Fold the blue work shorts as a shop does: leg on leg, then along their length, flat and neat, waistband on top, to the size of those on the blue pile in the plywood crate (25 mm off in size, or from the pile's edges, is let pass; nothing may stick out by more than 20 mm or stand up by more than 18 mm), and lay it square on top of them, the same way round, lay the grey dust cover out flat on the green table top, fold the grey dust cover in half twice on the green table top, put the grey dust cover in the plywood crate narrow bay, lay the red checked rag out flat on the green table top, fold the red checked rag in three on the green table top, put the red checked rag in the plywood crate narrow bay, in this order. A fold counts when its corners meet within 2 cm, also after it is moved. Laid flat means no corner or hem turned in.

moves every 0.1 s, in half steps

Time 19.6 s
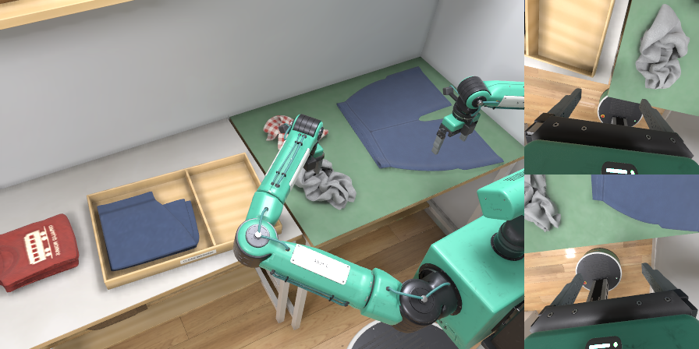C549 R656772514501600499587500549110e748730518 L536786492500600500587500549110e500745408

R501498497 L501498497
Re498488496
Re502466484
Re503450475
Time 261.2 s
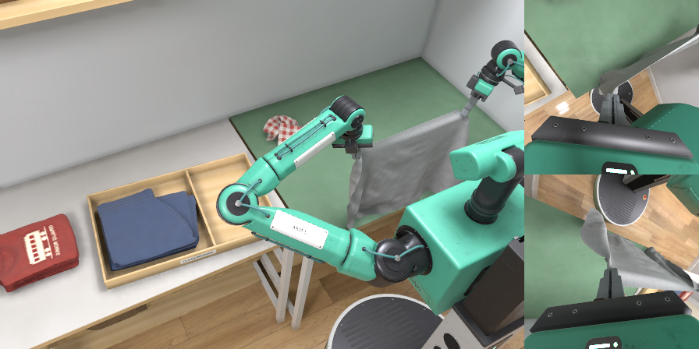C549 R669760537470594483454470417002e769737519 L575760492530594516594473478002e489736429

R480558545499500498500 L476558540498500501500
R482556544499498498500 L476556542497500499500
R482552540e482494518 L477552540
R483550542498498501500 L479552539497500499500
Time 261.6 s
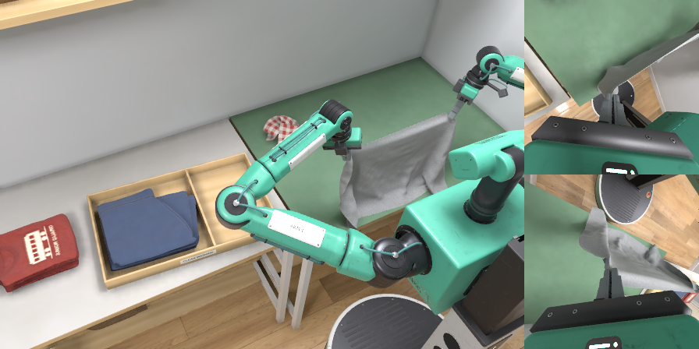C549 R665771546470594481455469416002e766738523 L571771501532594515593472478002e488742432

R481548543 L477550540
R480550545 L476550542497502499500
R480550545499498498500 L475548545
R481548547 L475548545499500498500e502524516
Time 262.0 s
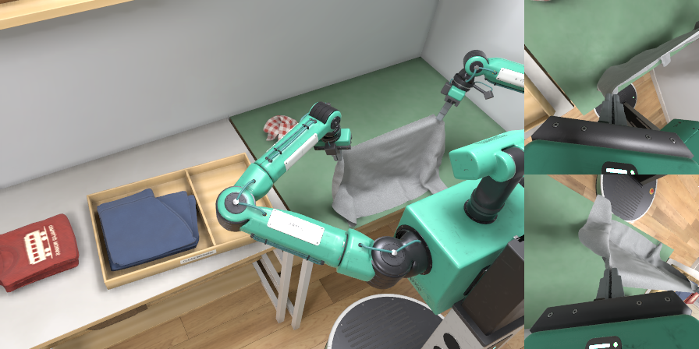C549 R660781555470593479456467416002e761738528 L567781510533594513593470477002e488748435

R481546547500498500500 L476546542497500499500e502520516
R480546545500498500500 L477548544e504522520
R481546547 L476548547497500499500e509522527
R479546548497498499500 L476548547
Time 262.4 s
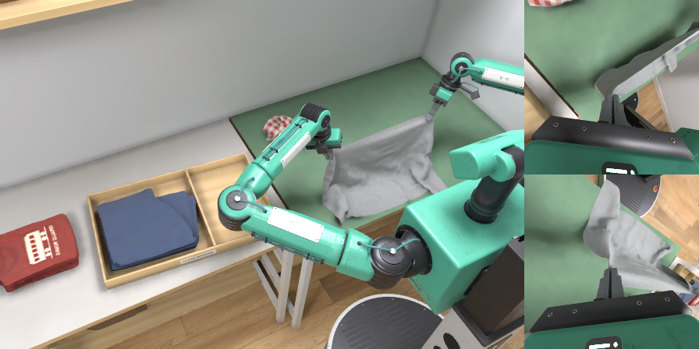C549 R656791565470593478457466416002e754738533 L562790519535593511592468477002e489752439

R479546548 L473546546497500499500
R480546545e458502530 L475546545
R480546545500498500500 L475546545499502498500
R480546545 L477546544
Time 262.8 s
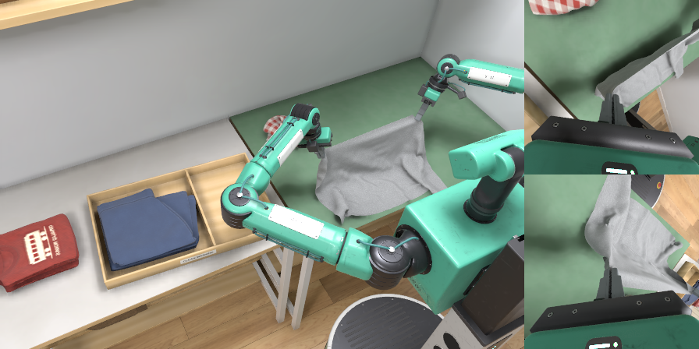C549 R651800574471592475459465416002e746739539 L557799529536593509591467477002e491757444

R481548547499498498500 L477548544497500499500
R481548547499498498500 L477548544497500499500
R480548545498498501500 L477548544497502499500
R480548545498498501500 L475550543497502499500
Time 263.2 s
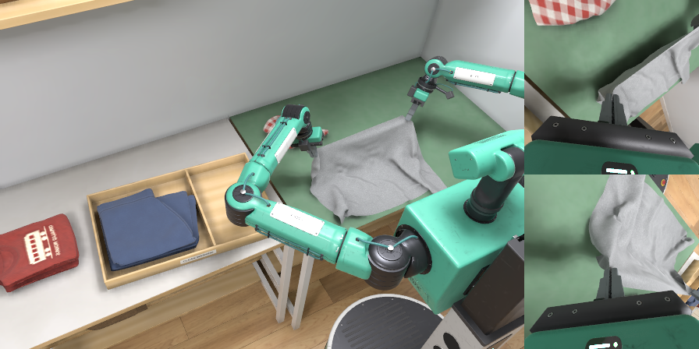C549 R647809584471592473460463416002e737743545 L553809539538592507590465476002e494762450

R480546545497498499500 L477548544
R480546545499496498500 L477548544497500499500
R480546545500496500500 L477548544497500499500e525518539
R482548544500498500500e437526526 L476550542497502499500
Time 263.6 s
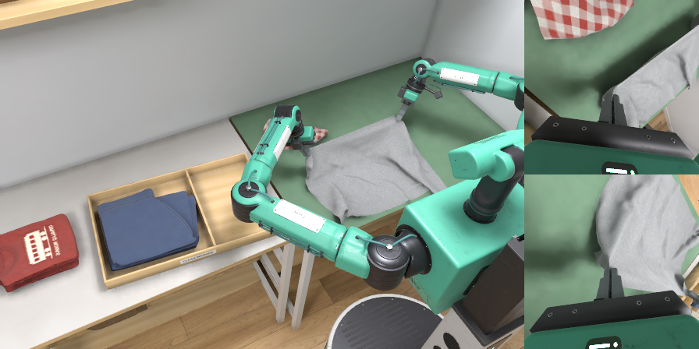C549 R642817592472592471462462416002e727748550 L549817547540592505590463476002e498767457

R481548543497498499500 L476546542497502499500
R481544543 L476546542497502499500
R480550541499498498500 L476550542497500499500
R481548543500498500500 L479550543497500499500
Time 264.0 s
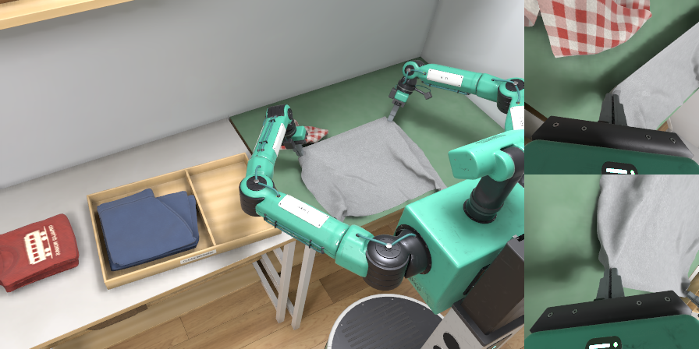C549 R638827601472591469463460416002e715754554 L544827556541591503589461475002e504771464

R483548542500498500500 L478550541
R485544537500498500500 L480548536498500501500
R484536530500498500500 L482540529
R488526522 L487530521
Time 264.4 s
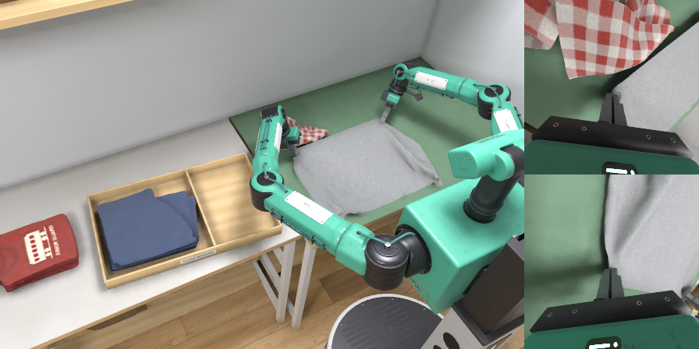C549 R634837610473591467465459416002e702762556 L540836565542591501588459476002e511776472

R494518516 L491520515500500500500
R499508507 L496508506
hold
R501498497499500498500
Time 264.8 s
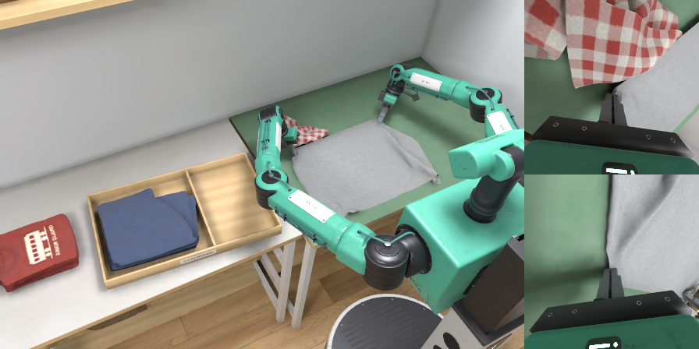C549 R633840613473591467465459416002e698765556 L539840568543590501588459476002e514778475

L497502497
hold
hold
hold
R501498497500500500518 L498502496501500502518
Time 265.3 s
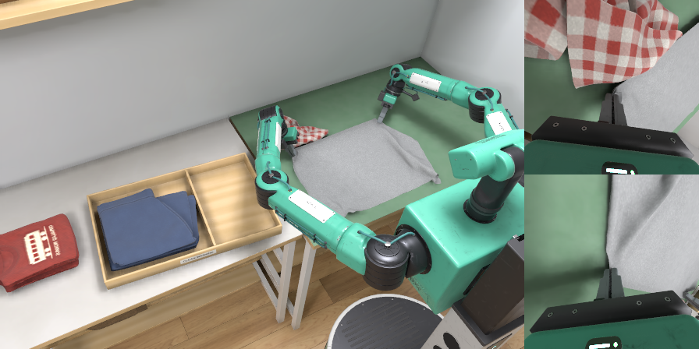C549 R633840613473590467465459416002e697765556 L539840568543590501588459476002e514778475

hold
hold
hold
R501496497
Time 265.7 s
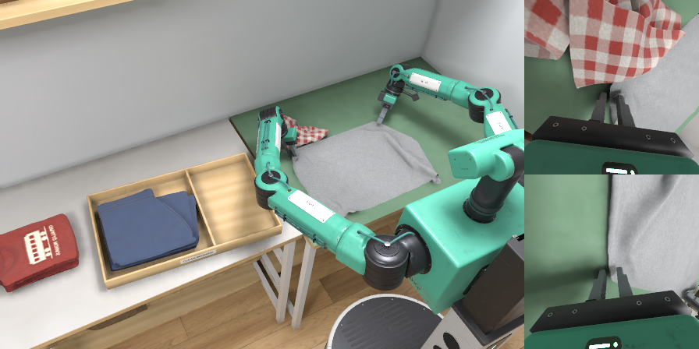C549 R633841613473590467465459416020e697765556 L538840568542591501588459476020e514778474

R502498499 L498498496
L496498495
R500500500 L496498495
R504500505 L491498493
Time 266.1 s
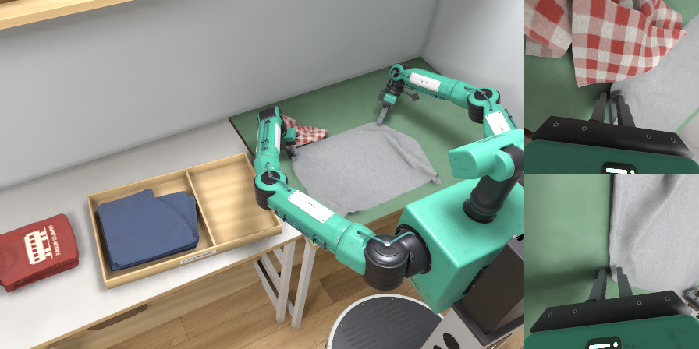C549 R633841614473590467465459416020e697765556 L537840567542591501588460476020e514778474

R508498514 L481498486
R514498522 L467498479
R517498530 L454498472
R519496531503500501503 L452496472500500500503
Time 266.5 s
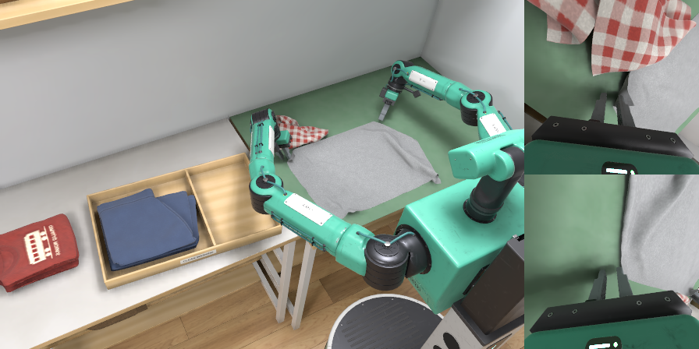C549 R636841620473590467465459416020e691768556 L530840563542591501588460476020e510778471

R517494521504500500500 L462494477501500502500e486492486
R515484509507500497511 L479484481503500507509
R515462500514502496500 L492464482505500513500
R515444494517502495508 L500446478508498514508
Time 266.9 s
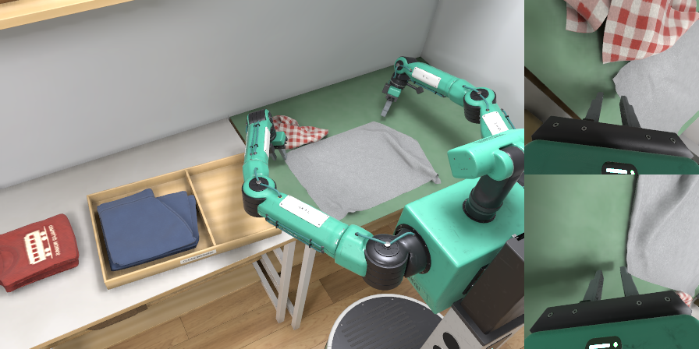C549 R639836623474593473464465414040e694766556 L526836560536593504591466475040e505774465

R515434489518502497500 L507438475509498516500
R511436485516500496500e548446495 L509440475506498515500
R509442481511500495500e536452494 L512446478505500511500
R507450475508502494500e531456491 L513450479502500510500
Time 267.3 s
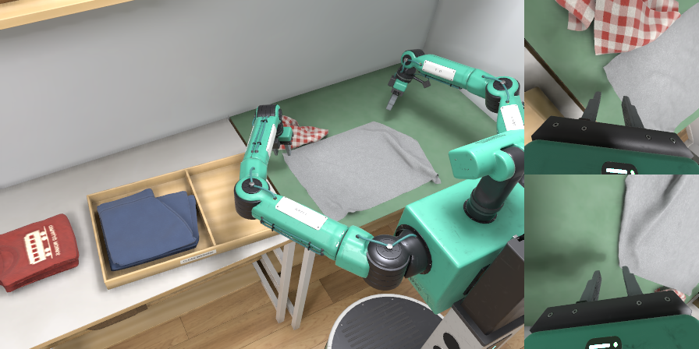C549 R641824620478596483462475411040e707753555 L528824555527596508594476475040e499767459

R507452469507502495500e531462491 L517452478502500510500
R508454466507500497500e530460490 L519454479502500510500
R507460465507500497500e527468491 L520460481501500508500
R502466469505500496500 L519468483501500508500
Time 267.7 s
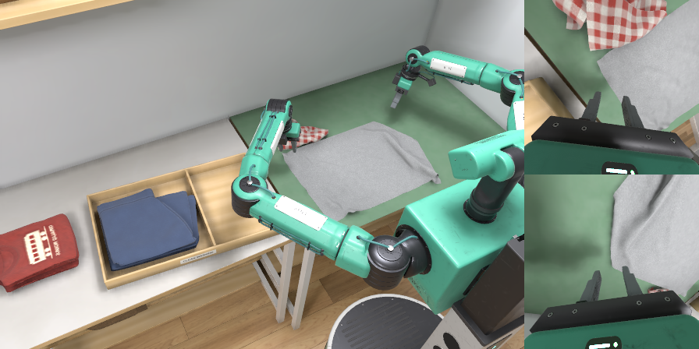C549 R642816613480597488461481410040e715744553 L532815551520597509595483475040e497761456

R501476476503500497500 L514478488
R500486485 L510486492501500502500
R501494491502500499500
hold
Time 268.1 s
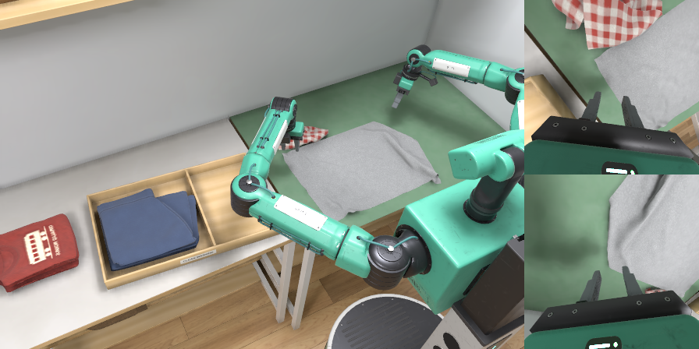C549 R642813610482598490461483409040e718741552 L533813550518598510596485475040e497759455

R501498497
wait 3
L501498497
hold
hold
R504498488502494499500 L506498489501506502500
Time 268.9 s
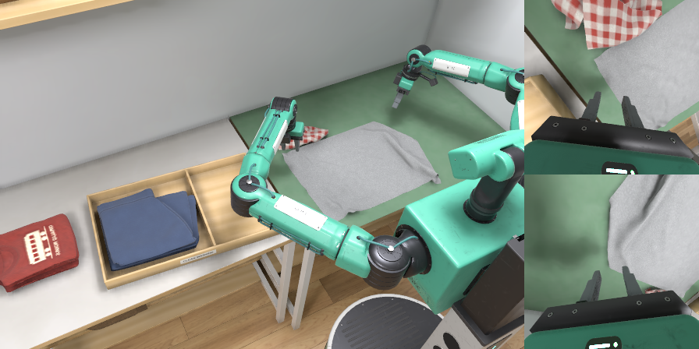C549 R642813611482598490461483409040e718741552 L534813550519598510595484475040e497759455

R510498476502486499500 L512498478502514504500e496496495
R517496463504476500500e526500494 L519498462502524506500e493494488
R521496452506466500500e534500488 L524498453502532506500e491494482
R524500447508464499500 L526502448502536506500
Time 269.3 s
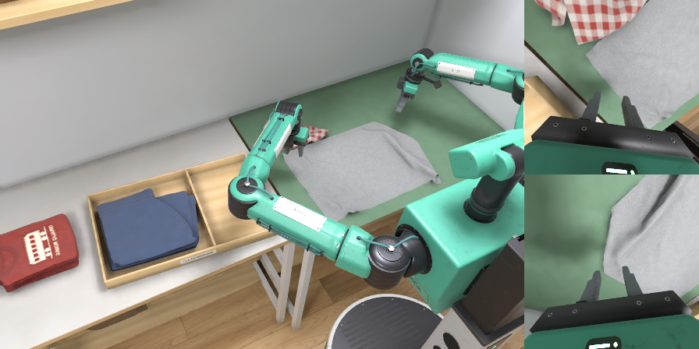C549 R646814604484598490476486404040e724740550 L537814543517598508591488460040e495758452

R522494448508462499500 L527494450503536507500
R524500447507462497500 L528500447503536507500
R522498450507462497500 L527498450502536506500
R522498448506464500500 L527500450502538506500
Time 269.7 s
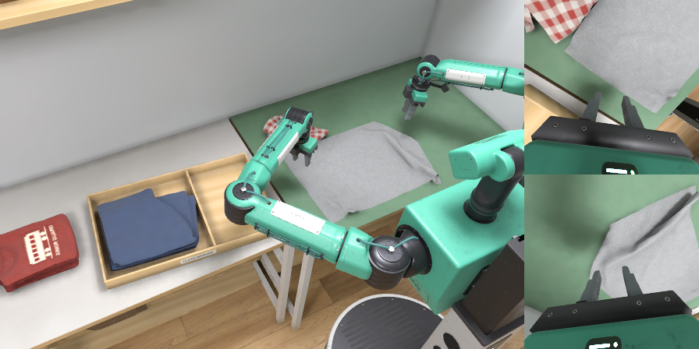C549 R650813593487599492503492400040e733739546 L543813533514599507578493437040e492758447

R522498448506464500500 L526498453502536506500
R522498450506464500500 L528498452503536507500e495492489
R522498450506464498500e530494483 L526498453503536507500
R522498450506462498500 L526500453502536506500
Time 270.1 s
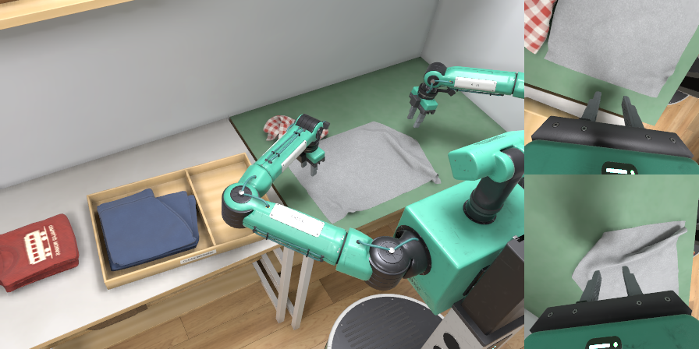C549 R655814583489599494529497404040e741740542 L549813524510599506559499419040e491757444

R520498449506462498500 L527498454502536504500
R522502450506464498500 L527502454500534504500
R522502450506464498500 L527502456500534504500
R522504450503462497500 L527506456500534504500
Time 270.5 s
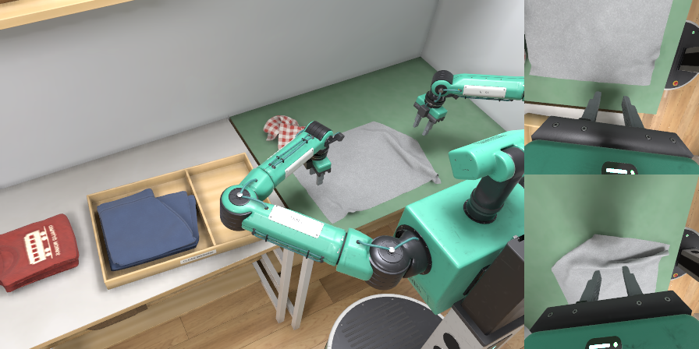C549 R659814573492600496554500416040e747740539 L554814515508600504536501407040e490757442

R521506450503462497500 L527508456500532504500
R521508450503462497500 L527512456500532504500
R522508450503464497500e521506487 L528514458500534504500
R522510450503464497500e518500486 L528514458500534504500
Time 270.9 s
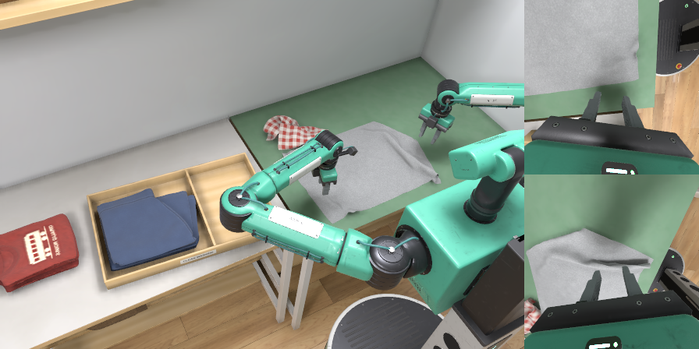C549 R663815564495600496572501431040e753742536 L559816507506600502516501401040e490758442

R521512450503464497500e519506488 L529516460500534504500
R521514450503462497500e519510488 L531518459500534504500
R519512453506462498500 L530518462500534504500
R519514457504468498500 L527518465499530503500
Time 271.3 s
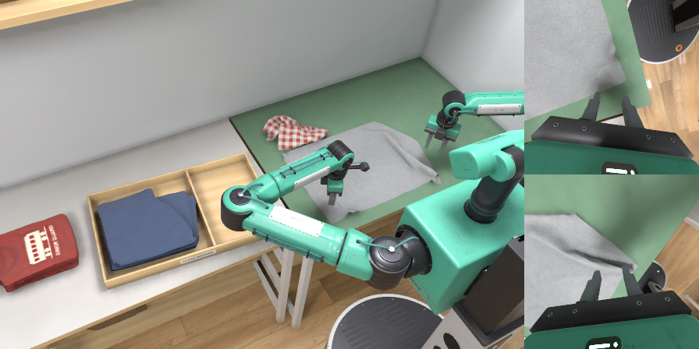C549 R668819553498600499590501456040e758744532 L566820498502600501488501401040e491759444

R516510461503472497500 L522516469499526503500
R511508469501478497500 L518512475499520503500
R508506477501484497500 L512508482499514503500
L505504491
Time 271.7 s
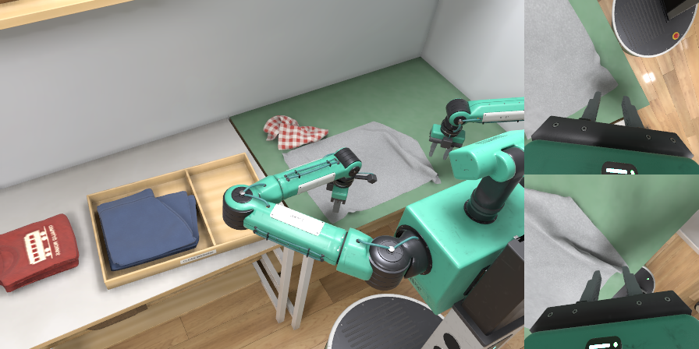C549 R671821547500600500596500471040e760745530 L570823493500600500473500404040e492760446

R502500495500498500500
hold
hold
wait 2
R498498496
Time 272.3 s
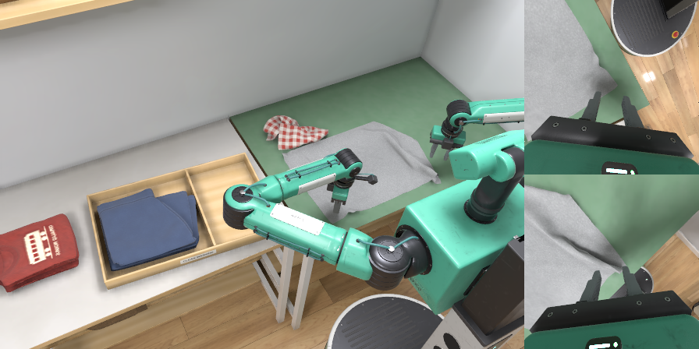C549 R671821546500600500596500472040e761746530 L570823493500600500473500404040e492760446

hold
hold
R499498498
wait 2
R507502491500498500500 L501500497
R515506483500496500500 L500502496
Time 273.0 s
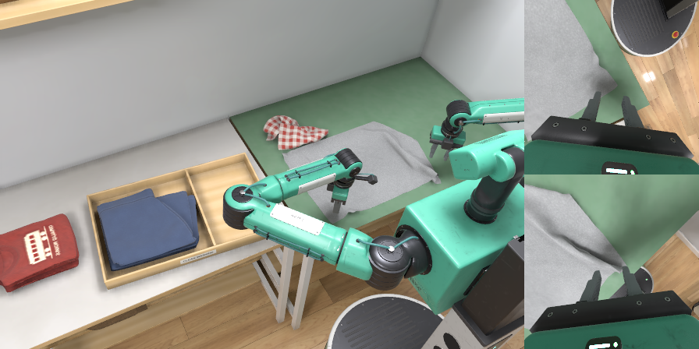C549 R671821546500600500596500473040e761746530 L570823493500600500473500404040e492760446

R525514477500494500500 L500506496500502500500
R532520472500492500500 L500510496
R533524469500490500500 L500512496500502500500
R529524471502490499500 L500514496
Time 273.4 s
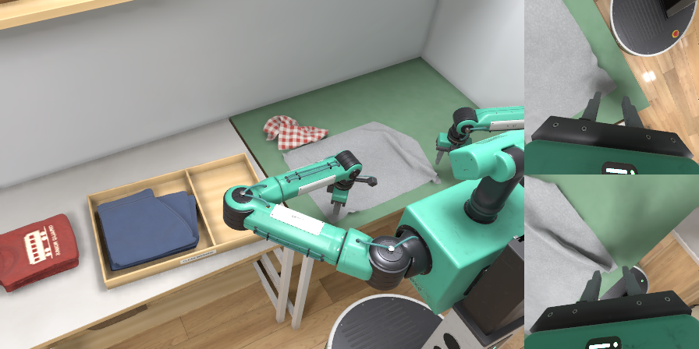C549 R677825541499600500598500478040e767750525 L571825493500600500472500404040e492762446

R526526474502492499500 L498516496502502499500
R523528477500492500500 L499518498e500502500
R519530483500492500500 L501520497500502500500e502504504
R516532487500490500500 L499522498
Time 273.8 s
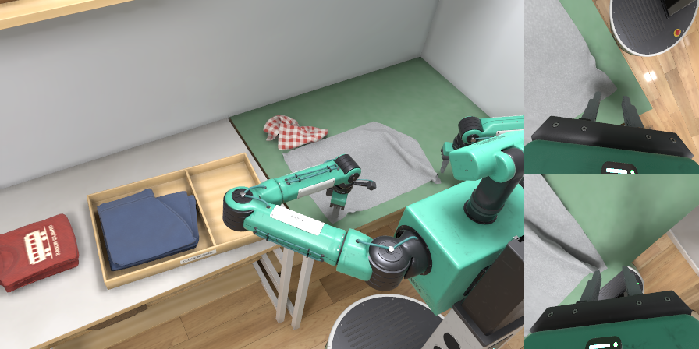C549 R682831536499600500599501484040e771755520 L571829493500600500470500404040e492763446

R511534491500490500500 L499522498500502500500
R508534492500492500500e503516501 L499522498
R507536495e497516503 L501526497500502500500
R505536496e492512508 L499528498
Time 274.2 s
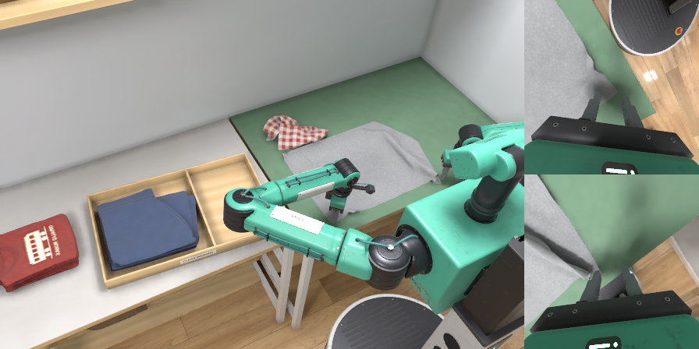C549 R684839535499600500599500490040e772758520 L571834493500600500469500405040e492765446

R493524499 L499526498
R480506499 L499520498
R468498500 L501514497
R461498501 L499510498
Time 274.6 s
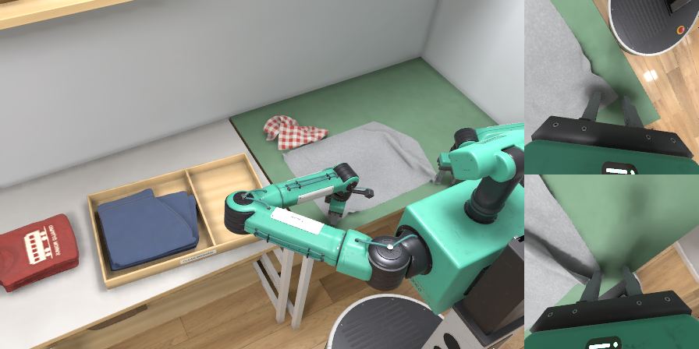C549 R681842535499600500599501490040e769758524 L571839492500600500469500405040e492768447

R464498502
R472498501 L499502498
R485496500
hold
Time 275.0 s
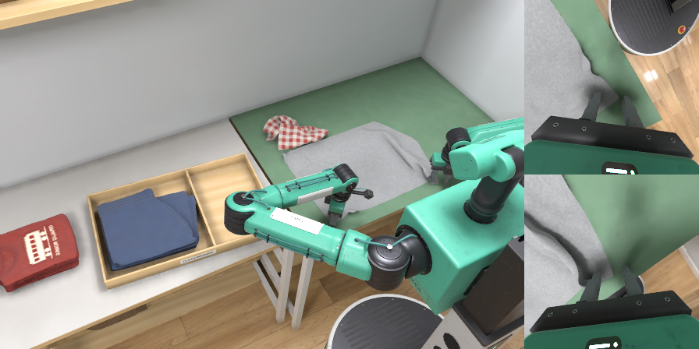C549 R675842536500600500599500490040e763757529 L570840493500600500469500405040e492769447

hold
hold
R499506498 L499510498
R499512498 L499520498
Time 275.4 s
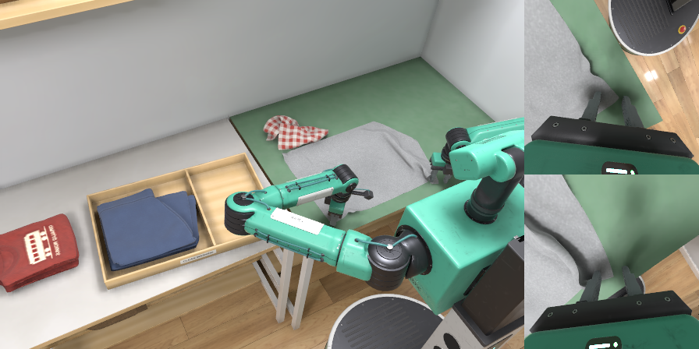C549 R675843536499600500599501490040e763757529 L571842493500600500469500405040e492769447

L500516496
hold
L499500498
hold
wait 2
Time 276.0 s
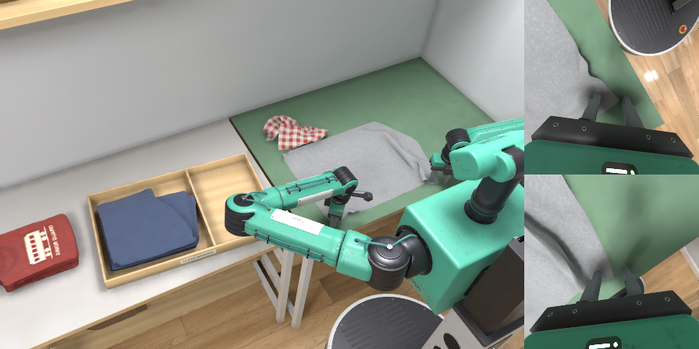C549 R675843536499600500599501490040e763758529 L571843492500600500469500405040e492770447

R499504498499500498494 L500500500500500500495
hold
R499504498499500498495 L501502502500500500494
R497504499 L502500504
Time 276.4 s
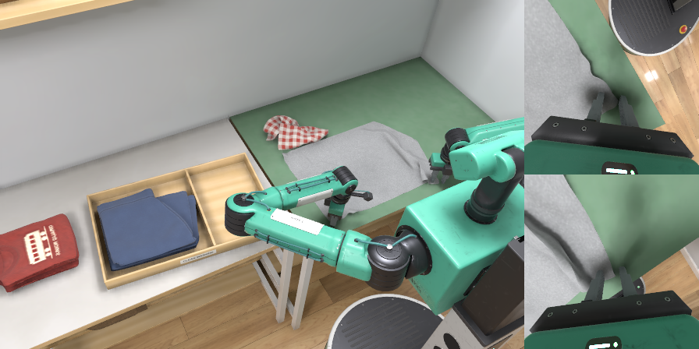C549 R675843536499600500599501490029e763757530 L571843493500600500469500405028e493770447

R497504499502500499494 L502500504500500500494
R497504499 L502502504
R497504499499500498494 L502500504500500500495
L502500506
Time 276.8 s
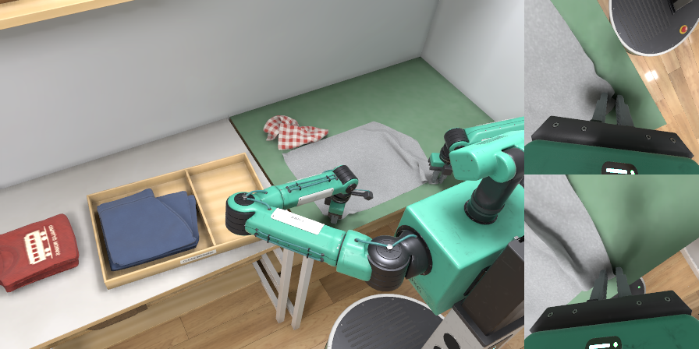C549 R674843536500600500599500490017e762757531 L571843494500600500469500405017e493770448

R497504499500500500494 L502500504500500500494
R496504500 L502500504
R496504500500500500497 L502502504500500500497
R495504498 L502502504
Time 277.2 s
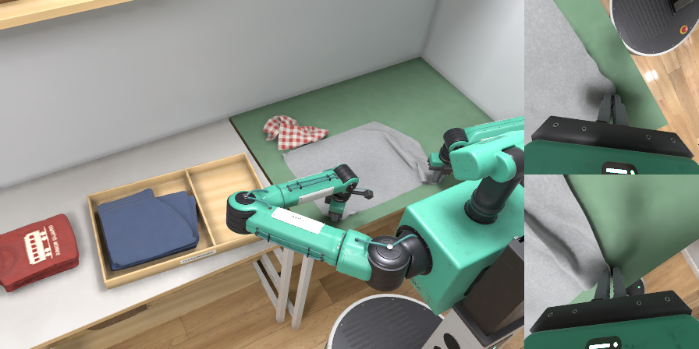C549 R674843536500600500599500490007e761757531 L571843495500600499469499405006e493770448

R495504498500500500495 L502500504500500500495
L502500506
R497504499 L502502504
hold
L500502500502500499500
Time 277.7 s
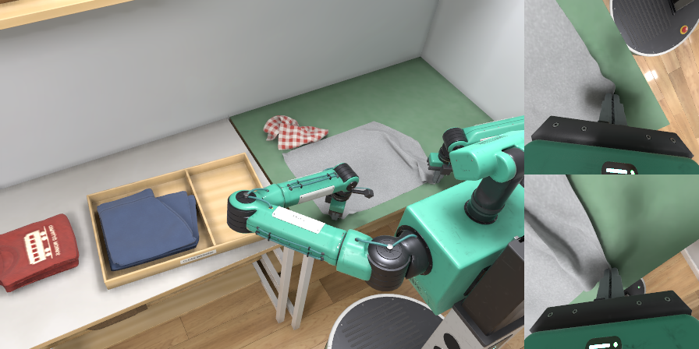C549 R673843536500600500599500490002e761757532 L572843495500600500469499405002e494770449

hold
R497504499
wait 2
R496490506499504503500 L498488496502496499500
R495472513499510503500 L498470490503490497500
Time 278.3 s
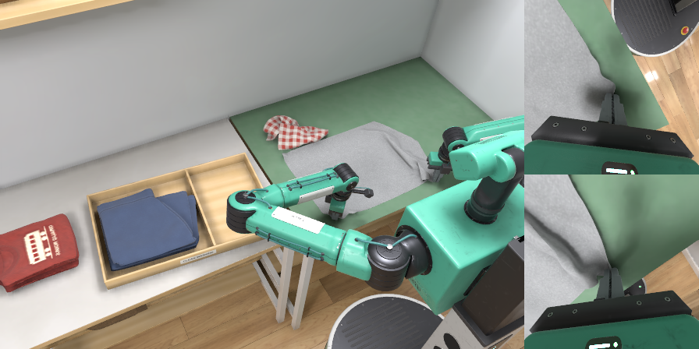C549 R673843537499600500599501489002e761757532 L572842495500600500470500405002e494770449

R493444520498516505500 L495446483504484494500
R493424520497520508500e515476485 L493430479503482492500
R495418513494524507500 L488420481502478490500
R496416506493526505500 L484418487501476491500
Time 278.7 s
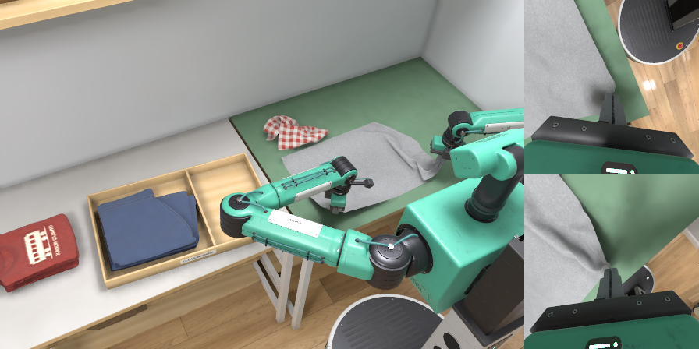C549 R672827541494600497596505473002e764753529 L570827492506600503485504401002e490764441

R494418502493528505500 L480422489501474491500
R494416500492530506500 L479418491501474491500
R497418497492528506500 L478418489501474491500
R497418497493528505500 L479418491501474493500
